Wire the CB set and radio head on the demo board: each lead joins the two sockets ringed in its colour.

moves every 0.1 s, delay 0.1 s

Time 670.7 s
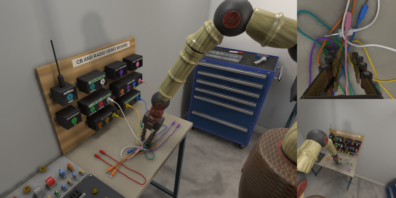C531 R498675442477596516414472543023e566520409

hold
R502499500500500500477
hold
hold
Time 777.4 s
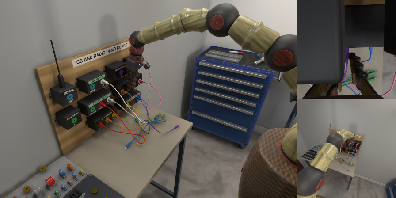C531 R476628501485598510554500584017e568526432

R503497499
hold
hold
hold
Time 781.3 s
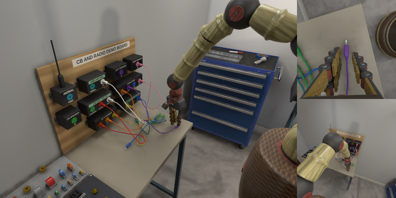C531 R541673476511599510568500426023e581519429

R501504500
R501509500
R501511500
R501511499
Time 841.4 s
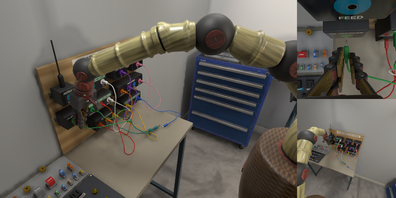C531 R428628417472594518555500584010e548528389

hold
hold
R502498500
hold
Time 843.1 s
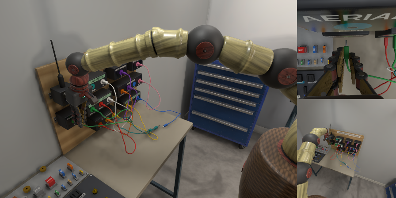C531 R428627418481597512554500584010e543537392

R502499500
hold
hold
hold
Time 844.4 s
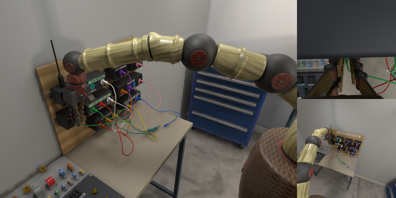C531 R424627420482598512554500584010e540544393

R489496509
R488496509501500503500
R487496510502500504500
R485496511
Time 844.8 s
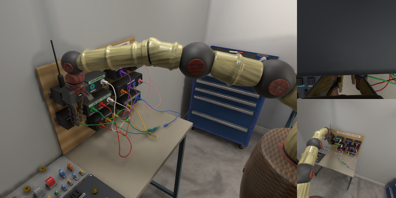C531 R424627421483598512554499584010e537552394

hold
R485496511502500506500
hold
hold
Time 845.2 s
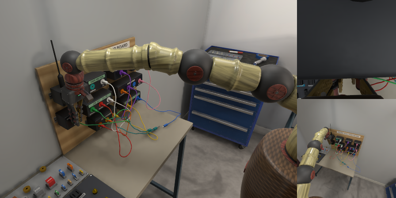C531 R424627421483598511555499584010e537554395

R489496509502500505500
R494497506501500504500
R499497503501500502500
R503497500500500501500
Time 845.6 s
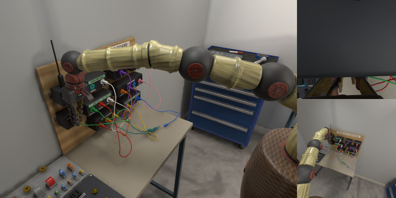C531 R424627421483598511555500584010e538549394

hold
hold
R503498501
hold
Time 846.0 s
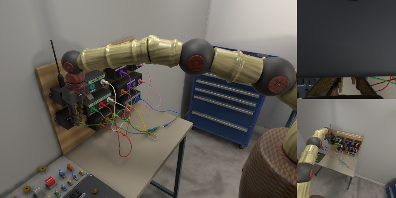C531 R424627421483598511555500584010e539546394

R503498500501500501513
hold
hold
R503497500500500500500
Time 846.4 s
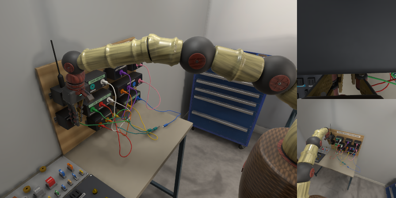C531 R424627421482598511554500584011e540544394

hold
hold
hold
hold
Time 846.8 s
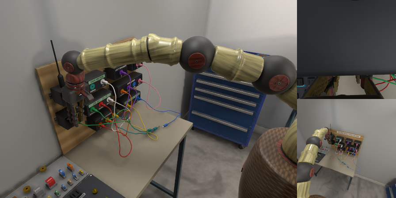C531 R424627421482598511554500584023e540544394

hold
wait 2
R504498500
hold
R504497499
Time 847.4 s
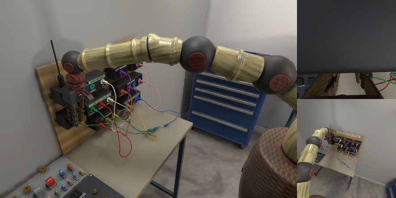C531 R424627421482598511554500584023e540544394

hold
hold
hold
R509491496
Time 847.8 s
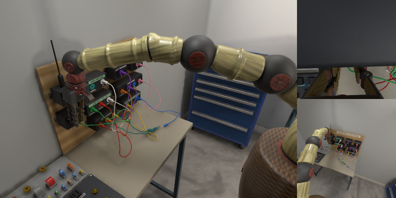C531 R424627420482598511554500584023e540543393

R517484490
R529476482500502500500
R540475476499505500500
R550475475498511499500
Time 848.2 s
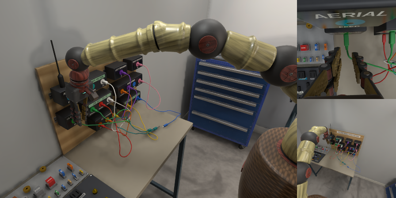C531 R434620414482598512557501582023e549526390

R558479477497518498500
R563487485497525497500
R566495493497530496500
R566503504497533496500
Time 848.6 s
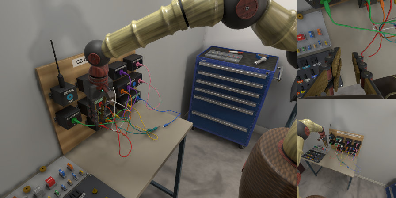C531 R458614407488598513580502560023e564506385

R564510513497534496500
R560517523498534496500
R556522530499533496500
R550525536500533497500
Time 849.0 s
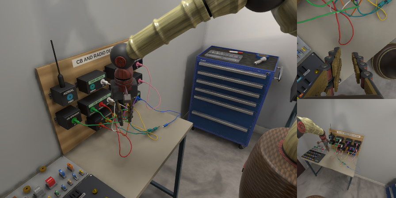C531 R482620415498599513598500517023e574500388

R545528539501533497500
R540530542502533497500
R536532544503533497500
R533534546504533498500
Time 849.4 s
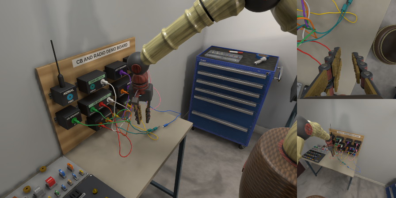C531 R499633432508599514596496471023e575503396

R530534547505532498500
R527536548505531498500
R523536549506530498500
R519538551506525499500
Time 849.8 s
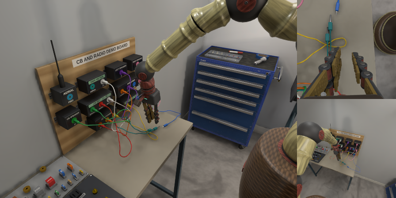C531 R509648451517597514573497432023e570512408

R516539550505518499500
R513539546503511500500
R510536540
R506530529
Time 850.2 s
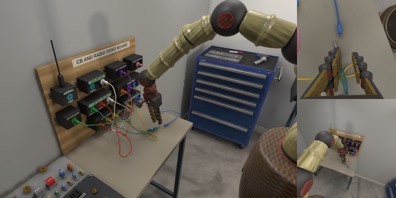C531 R514665470521597514559499419023e566525421

R503522517
R501512507
R501503502501500500500
hold
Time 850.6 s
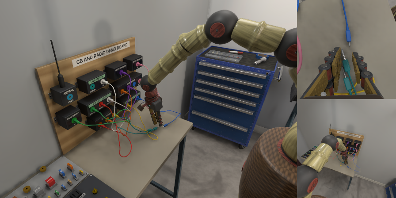C531 R515671475521597515559499419023e565531424

hold
hold
hold
R500499500
R499499500
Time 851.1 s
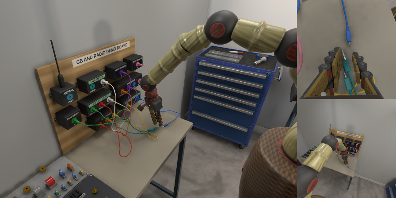C531 R515671475521597515559500419023e565531424

hold
hold
hold
R503501500
R504503500500500501500
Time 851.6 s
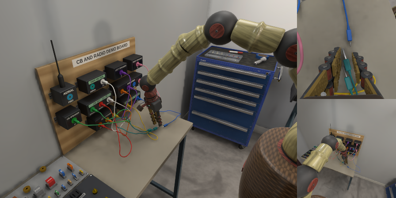C531 R514671475521597515559500419023e565531424

R504507501
R504509502
R504509501
R504506500
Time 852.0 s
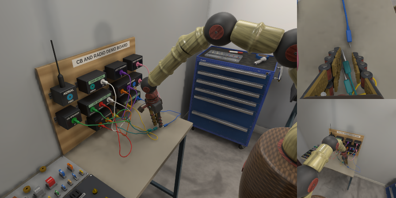C531 R515674475521597515559500419023e564533425

R505501498
R508498495
R511497492
R513498490
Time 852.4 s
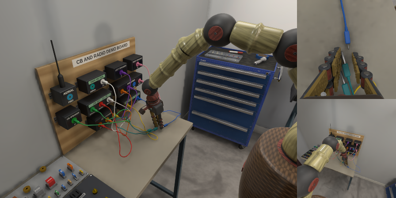C531 R518676474520597515559500419023e565532424

R512499491
R510498493
R505495495
R501491497
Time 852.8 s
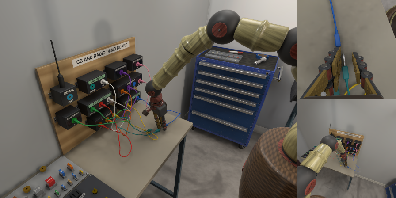C531 R522676471520597515559500419023e567529423

R498485497
R495482497498500502500
R490487494491500510500
R487496493485500517500
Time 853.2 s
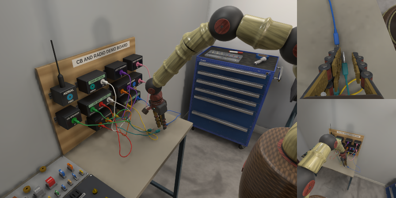C531 R519671469518597513559500419023e569525422

R489502496486500516500
R491502499491500511500
R495501499
R498499499498500502500
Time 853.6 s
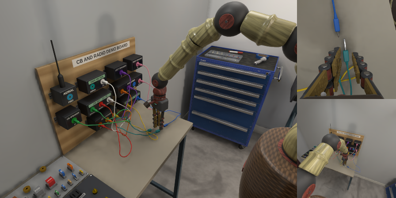C531 R515672467500600497560498420023e573525427

hold
R502498500
hold
hold
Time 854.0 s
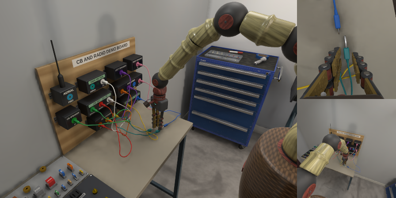C531 R515672467499600496560497420023e573525427

R502498500
R502498500
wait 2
R501499498501499500500
R500500497502497500500
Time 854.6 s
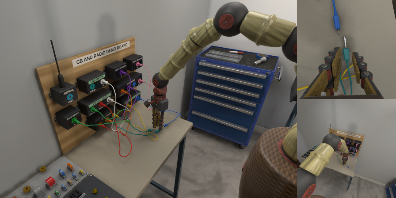C531 R515672467499600496560498420023e573525427

R499503495503492500500
R498506494504489500500
R498509494503491500500
R499510497502495500500
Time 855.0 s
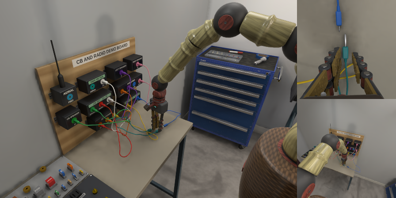C531 R513675465500600501569501428023e571526425

R501508499
R501505500
R501501500
hold
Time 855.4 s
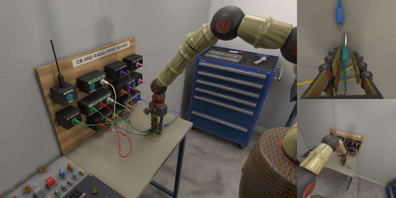C531 R513678465500600502570501429023e570528425

hold
hold
hold
R501498500500500500477
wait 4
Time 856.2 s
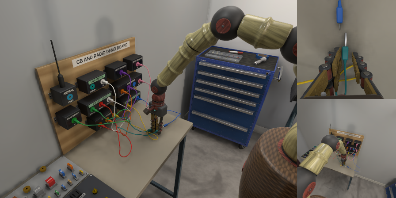C531 R513678464500600502570501429017e570528425

hold
hold
hold
hold
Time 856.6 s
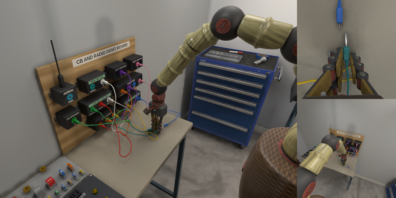C531 R513678464500600502570501429012e570528425

hold
hold
hold
R503492500
